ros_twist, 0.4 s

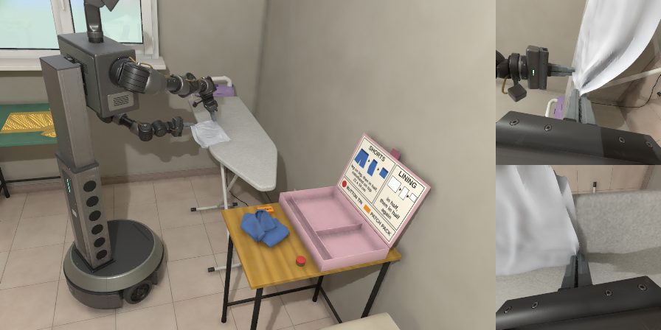R 709 -36 99, 30 -9 -95, 31 95 0, 2. L 562 -7 87, 98 -17 -11, -11 2 -99, 2. Base. Camera -648 -1543 1049, 64 56 -53, 70 -71 9

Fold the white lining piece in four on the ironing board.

right_twist: {linear: {x: -0.005, y: -0.021, z: 0.043}, angular: {x: 0.00, y: 0.00, z: 0.00}}
right_gripper: {position: 0.005}
left_twist: {linear: {x: -0.012, y: -0.015, z: 0.042}, angular: {x: 0.38, y: -0.10, z: -0.06}}
left_gripper: {position: 0.000}
cmd_vel: {linear: {x: 0.000, y: 0.000}, angular: {z: 0.000}}
